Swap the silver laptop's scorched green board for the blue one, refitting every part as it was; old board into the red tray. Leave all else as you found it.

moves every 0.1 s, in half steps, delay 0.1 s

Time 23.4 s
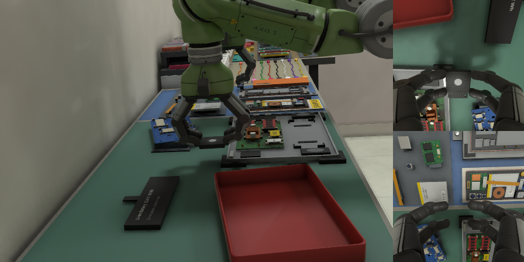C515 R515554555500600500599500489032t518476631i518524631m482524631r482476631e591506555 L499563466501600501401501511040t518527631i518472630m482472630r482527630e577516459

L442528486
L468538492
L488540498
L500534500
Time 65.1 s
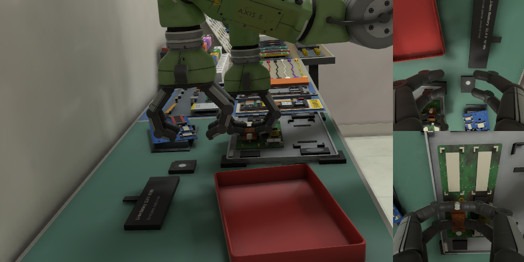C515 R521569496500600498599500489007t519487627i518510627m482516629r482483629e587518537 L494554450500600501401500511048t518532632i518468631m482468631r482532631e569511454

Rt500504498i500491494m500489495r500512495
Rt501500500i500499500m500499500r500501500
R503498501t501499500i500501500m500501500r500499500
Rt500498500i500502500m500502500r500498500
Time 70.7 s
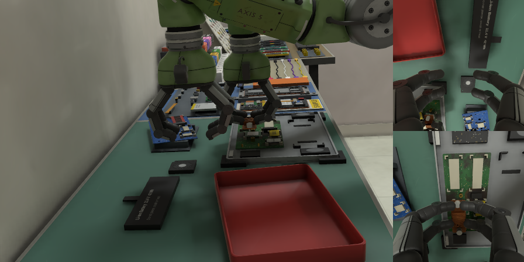C515 R522563496501600505599500489006t518488630i518510630m482516630r482484630e585514534 L494554450500600501401500511048t518532632i518468631m482468631r482532631e569511454

R502464514 L507500512502500499500t500496499m500505500
R499458529 L515502524504500498500i500502499m500502499r500499499
R496468556502500499500 L528504545506500498500t500496499i500504498m500505498r500496498
R494482583 L540508563509500496500t500499500i500502500m500501500r500498500
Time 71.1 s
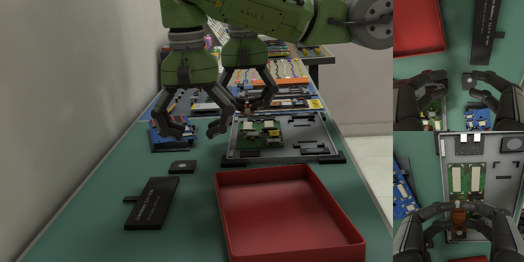C515 R521555500500600505599500489006t518488630i518510630m482516630r482484630e585512535 L496555453501600502401500511039t518527630i518473630m482473630r482528630e570511455

R493492601 L549512579511500495500t500498499i500504499m500504499r500495499
R489498607 L556514589513500494500t500500501i500499501m500499501r500500501
R490500609 L557514591515500494500
R490500609 L557516591517500493500
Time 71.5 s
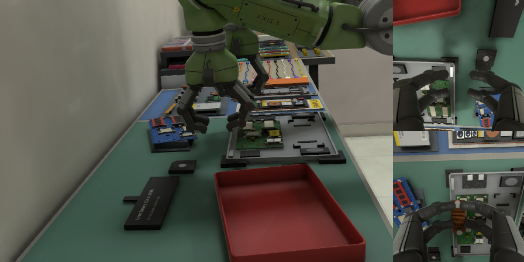C515 R519554522501600505599500489006t518488630i518510630m482516630r482484630e588511543 L507558471504599511401503511034t518525630i518475630m482475630r482525630e577514458

R489500607 L557516591515498494500
R491500604e504492529 L556516589515498494500
R491498595e502490525 L550516581513500494500
R493498584e499490522 L543516569511500495500
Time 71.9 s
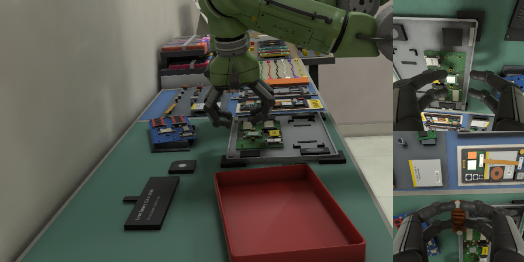C515 R516554545501600505599500489006t518488630i518510630m482516630r482484630e590511550 L518561491508597521401506511036t518526631i518474631m482474631r482526631e585519461

R495500559e497494514 L528514545511500495500
R498498536e497500508 L517514523509500496500e502508499
R500498515
L503502501
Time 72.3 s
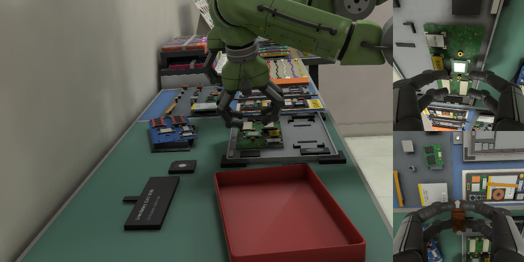C515 R515554556501600505599500489006t518488630i518510630m482516630r482483630e590509554 L524564500511596527401508511036t518526631i518474631m482474631r482526631e588523462

hold
hold
hold
hold
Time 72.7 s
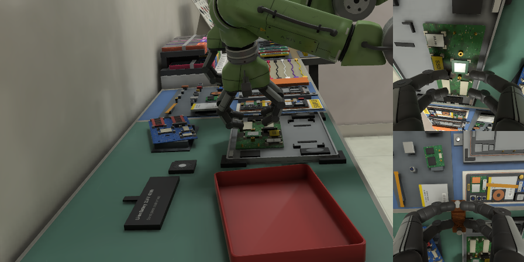C515 R515554556501600506599500489006t518488630i518510630m482516630r482483630e590510554 L524564500511596527401508511036t518526631i518474631m482474631r482526631e589523462

R501498497
L501500497
hold
hold
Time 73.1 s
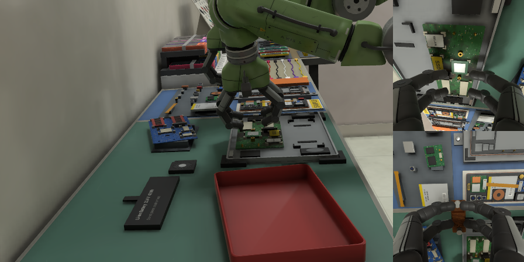C515 R515554556501600506599500489006t518488630i518510630m482516630r482483630e590509554 L524565499511596527401508511036t518526631i518474631m482474631r482526631e589523462

hold
hold
hold
L501510502
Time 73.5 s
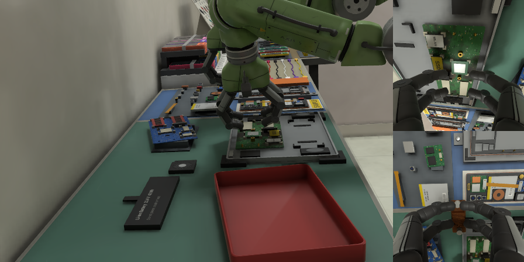C515 R515554556501600506599500489006t518488630i518510630m482516630r482483630e590509554 L524565499511596527401508511036t518526631i518474631m482474631r482526631e589523462

L501520502
L503522501
L502516499
L502508499
